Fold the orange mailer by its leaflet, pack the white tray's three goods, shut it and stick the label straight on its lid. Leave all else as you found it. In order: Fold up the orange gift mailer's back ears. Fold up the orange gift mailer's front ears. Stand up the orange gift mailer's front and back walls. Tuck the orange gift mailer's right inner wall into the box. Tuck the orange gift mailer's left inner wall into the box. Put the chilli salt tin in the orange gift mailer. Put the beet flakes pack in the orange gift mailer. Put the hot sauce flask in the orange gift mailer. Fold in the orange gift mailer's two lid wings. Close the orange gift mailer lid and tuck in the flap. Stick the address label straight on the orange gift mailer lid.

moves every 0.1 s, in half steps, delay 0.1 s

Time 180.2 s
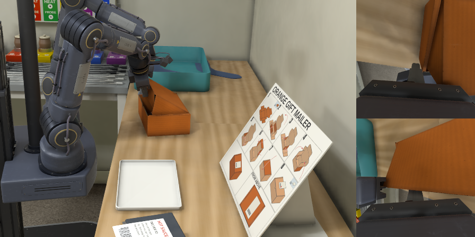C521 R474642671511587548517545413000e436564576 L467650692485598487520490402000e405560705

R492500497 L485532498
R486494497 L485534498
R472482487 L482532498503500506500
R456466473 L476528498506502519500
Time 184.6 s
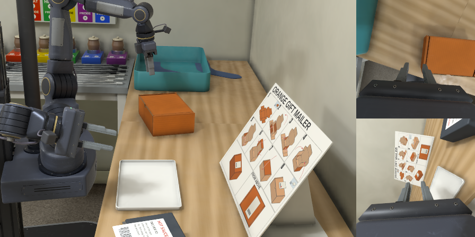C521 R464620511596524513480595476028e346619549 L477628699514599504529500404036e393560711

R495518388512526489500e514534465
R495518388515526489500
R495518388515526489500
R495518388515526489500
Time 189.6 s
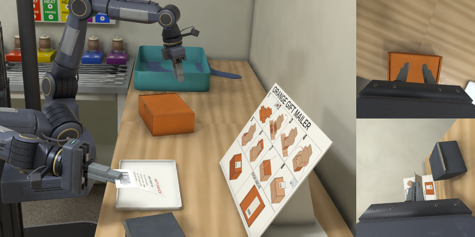C521 R473625484595509469491600503000e351617543 L505625668519598506529500404036e418564685

R548490597500514500500
R549490598500512500500
R548490597500512500500 L499500501
R547490598500514500500
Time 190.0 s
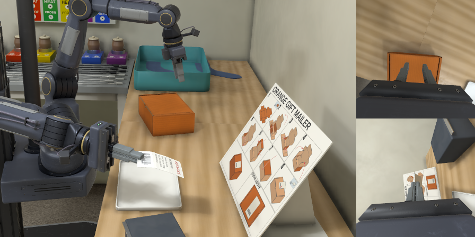C521 R485622507591509459492600504000e358600547 L505625668520598506529500404036e418564685

R548490600499514499500
R546490601499512499500
R544492601500510500500
R535494601500510500500
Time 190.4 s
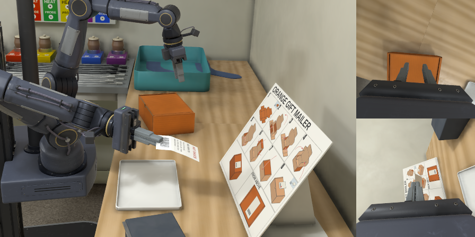C521 R495621528586509450492600504000e375583549 L505625668520598506529500404036e418564685

R531494608499508499500e600442514
R523496609e597454514
R518498608e592458521
R511500609e591462528
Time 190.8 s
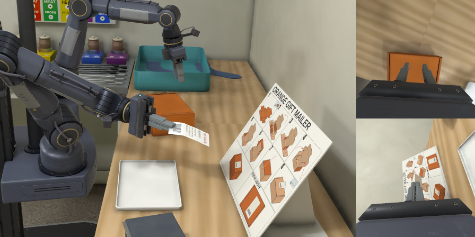C521 R501621550584509446492600505000e396571553 L505625668520598506529500404036e418564685

R505502612500496500500
R499504612500494500500
R494506612500492500500
R488510614500488500500
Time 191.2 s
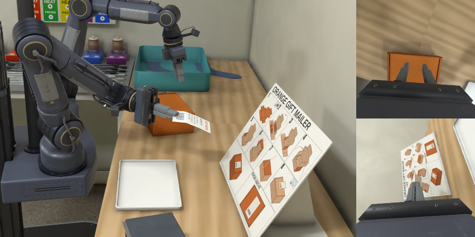C521 R502622574586509449492600504000e413565562 L505625668520598506529500404036e418564685

R481510612501486499500
R475512612500486500500
R475512612500484500500
R475512612500484500500
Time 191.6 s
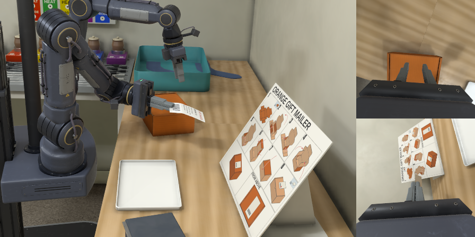C521 R498624598590509458492600504000e425561576 L505625668520598506529500404036e418564685

R474512611500484500500
R475512612500484500500
R474512613500484500500
R472514612500486500500
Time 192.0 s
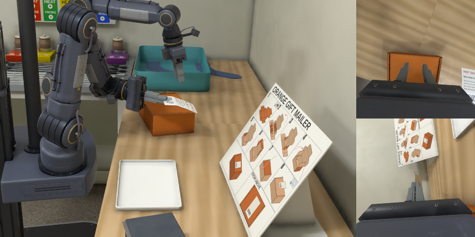C521 R493627622594509468491600503000e432561595 L505625668519598506529500404036e418564685

R472514609500488500500
R471514611501490499500e501512596
R470514603
R472512588500496500500
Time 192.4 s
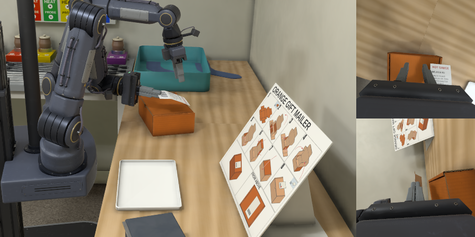C521 R487630645597509476492600502000e433563615 L505625668519598506529500404036e418564685

R480510564
R489504535
hold
hold
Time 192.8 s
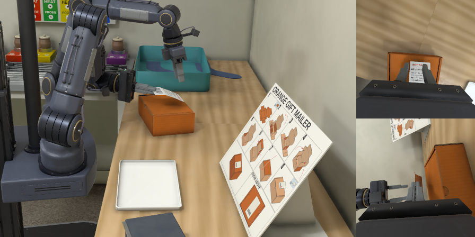C521 R484632657597509477491600502000e433565623 L505625668520598506529500404036e418564685

R499500499
hold
hold
hold
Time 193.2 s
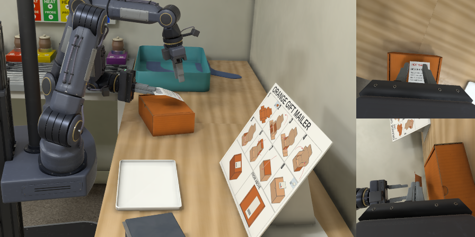C521 R484632656597509477491600502000e433565623 L505625668520598506529500404036e418564685

R497500497 L497496497
hold
hold
R499498499
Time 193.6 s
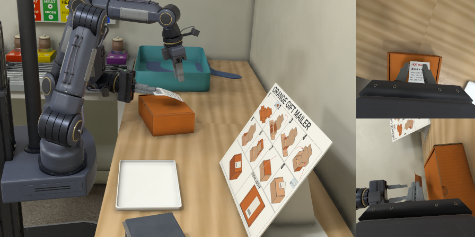C521 R484633656597509477491600502000e433565623 L505624668520598506529500404036e418564685

hold
R500508500 L496516493498500504500
R506528503 L491544484497500514500
R506538503500500503500 L490564477495500521500
R499538501500500506500 L490570474492500524500
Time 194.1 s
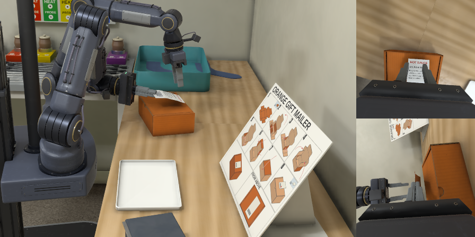C521 R485637657597510477491600502000e434567626 L504632665511599503529500404036e422566683

R493532498497500508500 L490554480493498520500
R493526498497500508500 L493526490
R493518498498500507500 L496514496
R496506498 L497526500
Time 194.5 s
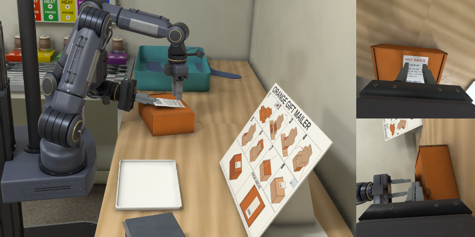C521 R484643656596514477486599500000e435569629 L503640662502600501529500404036e427568681

L497536500e505504490
L499530499
L499516499
hold
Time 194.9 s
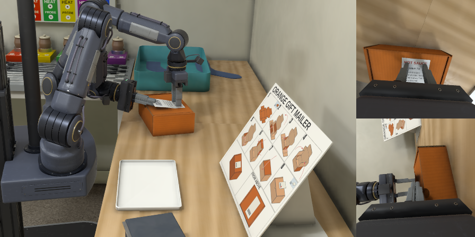C521 R484643656596515477485599500000e436569629 L503646662502600501529500404036e428568680

hold
R499494501
R500490500500500500513
hold
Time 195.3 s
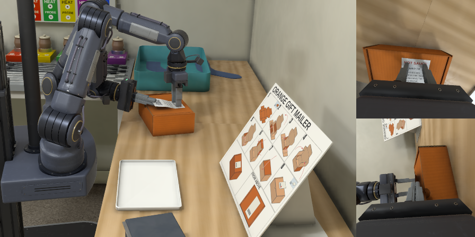C521 R484642656596515477485599500000e435568628 L503646662502600501529500404036e428569680

hold
R497498500
hold
hold
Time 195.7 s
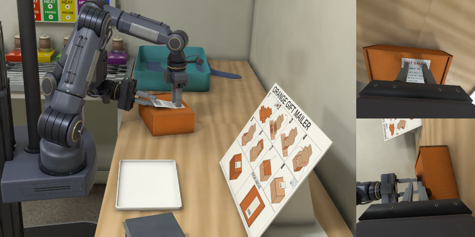C521 R484642656596515477485599500013e435568628 L503647662502600501529500404036e428569680

R496498501
R477494505
R459490508
R450486502
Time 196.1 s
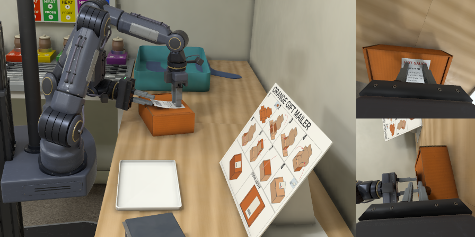C521 R481641657596515477485599500013e435568628 L503647662502600501529500404036e428569680

R449484492
R453484484
R457486483
R474492489
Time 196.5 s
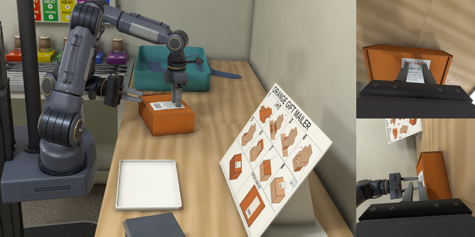C521 R470638655596515477485599500013e428566626 L503647662502600501529500404036e428569680

hold
hold
hold
L493492498
L485486495
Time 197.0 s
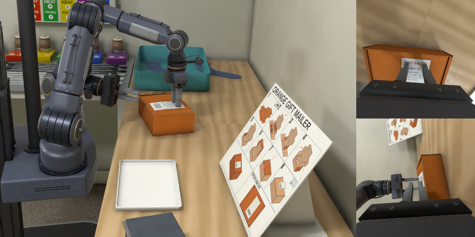C521 R469638655596515477485599500013e428565626 L503647662502600501529500404036e428569680

L464488487
L448498485
L458508487
L479514495
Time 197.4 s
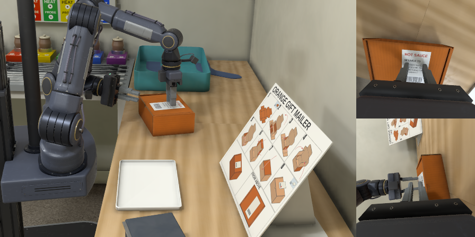C521 R469638655596515477485599500013e428565626 L495645660502600500529500404036e421565681

L493512498
L496502498
L492492497
L482486495
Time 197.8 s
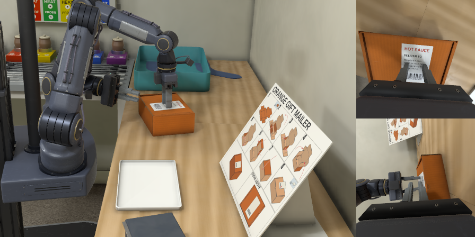C521 R469638655596515477485599500013e428565626 L494647659502600501529500404036e420565681

L464486490
L448496485
L455510487
L476516492
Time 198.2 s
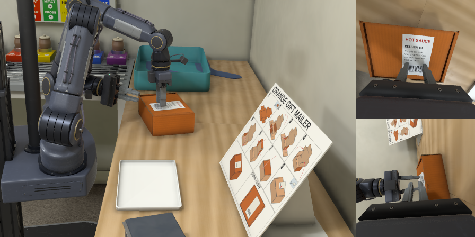C521 R469638655596515477485599500013e428565626 L486645657502600501529500404036e414563683

L492512497
hold
hold
R500482479500500500537 L499480499
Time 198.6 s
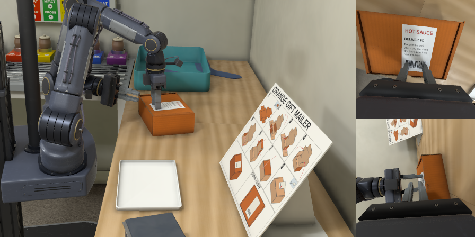C521 R469638655596515477485599500013e428565626 L484647657503600501529500404036e414562683

R502464458 L501458501500500500524
R503448438 L505446506
R503442432 L509450513
R503448438 L516454529500500497500
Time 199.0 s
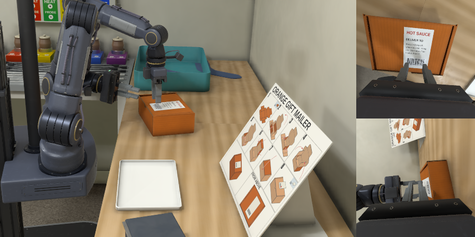C521 R470631647596515477484599500016e427562614 L485640657503600501529500404036e413562684

R502460452 L521456543502500493500
R500478473 L526454558502500493500
L530452565503500492500
R499498501 L527460559
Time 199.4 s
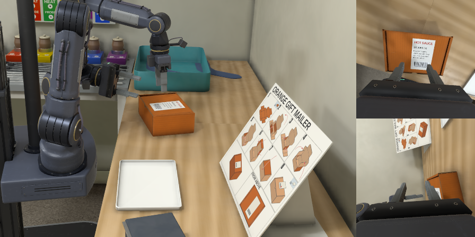C521 R470623636596515477484599500050e425559596 L490630667507600502529499404060e412561690

R499498501 L521470546503500494500
L510484523
hold
hold
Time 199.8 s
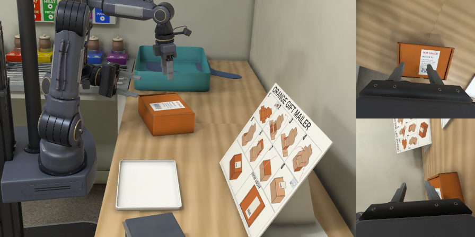C521 R470623637596515477484599500050e425559596 L494624675510599503529500404060e412561692

hold
hold
hold
hold
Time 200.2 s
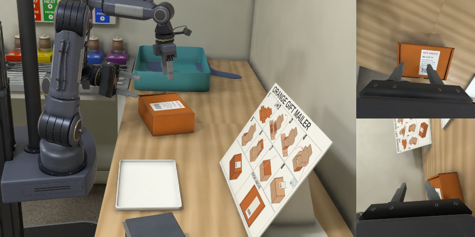C521 R470623637596515477484599500050e425559596 L494624675510599503529500404060e412561692

hold
hold
hold
hold
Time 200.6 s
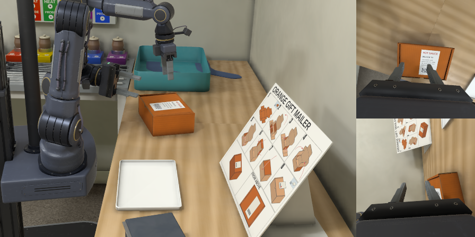C521 R470623637596515477484599500050e425559596 L494625675510599503529500404060e412561692

done
